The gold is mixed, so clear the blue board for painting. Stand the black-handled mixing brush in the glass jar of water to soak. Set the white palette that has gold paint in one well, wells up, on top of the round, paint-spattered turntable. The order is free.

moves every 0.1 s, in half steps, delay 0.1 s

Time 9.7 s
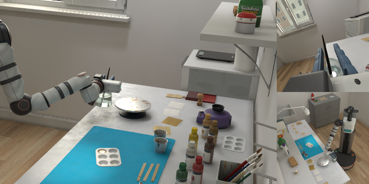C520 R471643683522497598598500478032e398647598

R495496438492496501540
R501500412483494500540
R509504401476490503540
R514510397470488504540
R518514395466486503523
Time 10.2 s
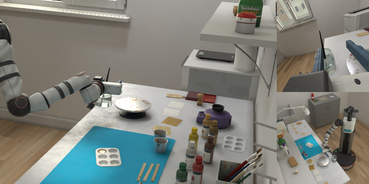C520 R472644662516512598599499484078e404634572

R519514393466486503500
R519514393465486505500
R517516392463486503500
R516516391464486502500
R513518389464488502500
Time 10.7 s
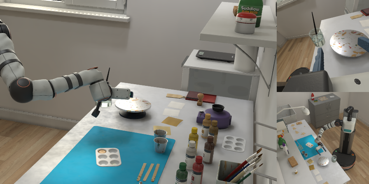C520 R477648633504544590600499496096e412615559

R508518388464490502500
R504518387467490501500
R502518386467490501500
R499518387468492500500
R495518386468492500500
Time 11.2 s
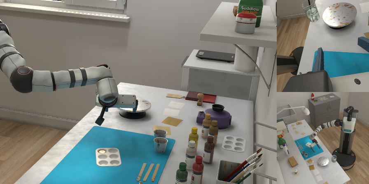C520 R480653602496569572600500505096e414606557

R490518385470494501500
R488516386471494499500
R484518388472494498500
R481518388475496497500
R476520388475496497500
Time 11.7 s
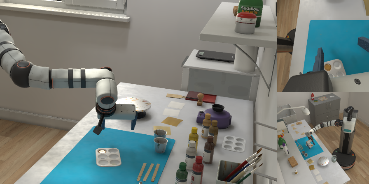C520 R478658571494585552599500510096e413601555

R472520394475498497500
R473522417480498498500
R477522442484498498500
R486514471488498499500
R491504491
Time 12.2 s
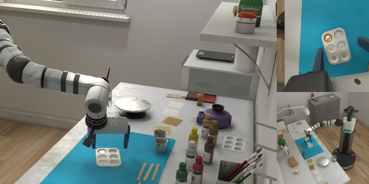C520 R472664548496593537599500512096e412597553

R494500501
hold
hold
hold
hold
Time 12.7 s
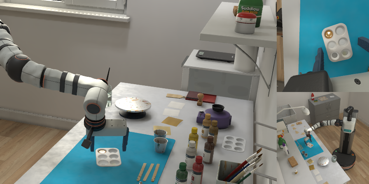C520 R472664548496593535599500512096e412597552

hold
R495498504
hold
hold
hold
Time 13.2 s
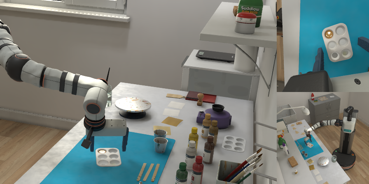C520 R472664548496593535599500512096e412596552

R498512503
R499526502500498500500
R500530503
R499526504500498500500
R497522505
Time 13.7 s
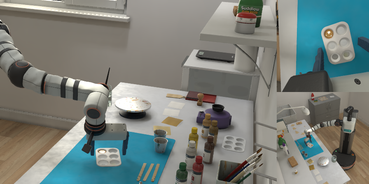C520 R473670548495593536599500513096e413605556

R495516504
R496508502
hold
hold
hold
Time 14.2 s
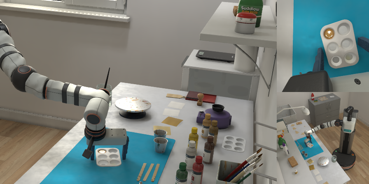C520 R472673548495593536599500514096e414607557

R496498502500500500460
R496498502500500500460
R498498503500500500460
R498498503500500500460
R496500502500500500490
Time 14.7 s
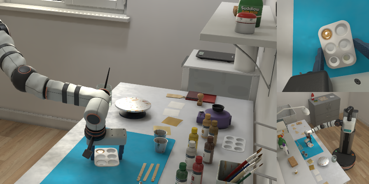C520 R473673548495593536599500514083e414607558

R496498502498500499490
R501488508498502499490
R508470520500504500500
R517456542500508500500
R528456568500512500500
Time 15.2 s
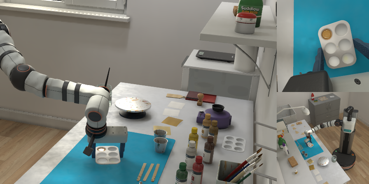C520 R474669551496593535599500511082e413603555

R532462589502514501500
R537470600501518498500
R538476605501520498500
R536482609501522498500
R532486611501524498500
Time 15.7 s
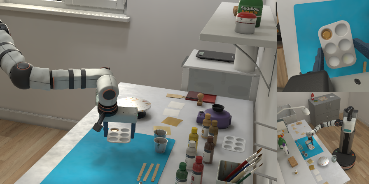C520 R484660576501594535600501495082e415609559

R529488611501524498500
R527488610501526498500
R526490612500528500500
R522490611500530500500
R519490612500530500500
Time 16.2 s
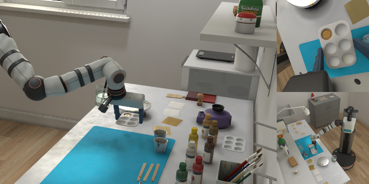C520 R492657606511593534595500469082e421624580

R515492611500532500500
R512492611500532500500
R509492612498534499500
R505494611498536499500
R504496608498536499500
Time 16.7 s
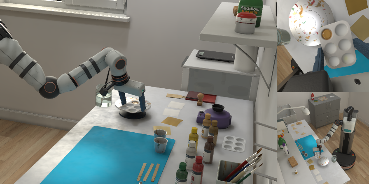C520 R496655637521593529580500440082e423630612

R502498604501534498500
R501500592501530498500
R502502573500522500500
R501502547498512499500
R501500520
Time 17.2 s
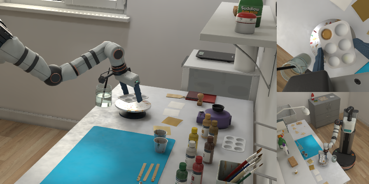C520 R497655661528594522561500421082e420625632

R498500503501502498500
hold
hold
hold
hold
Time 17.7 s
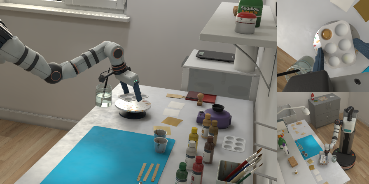C520 R498656662529593522560500420082e420626632

hold
hold
hold
hold
hold
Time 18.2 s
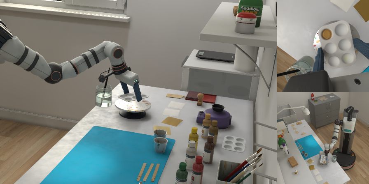C520 R498656662529593522560500420082e420626632

R497514500
R497528500
R499528502
R500520500
R497510500
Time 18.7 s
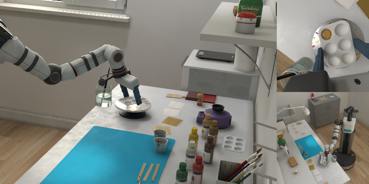C520 R498661662529593522560500420082e419627632

hold
R497500500
hold
hold
hold
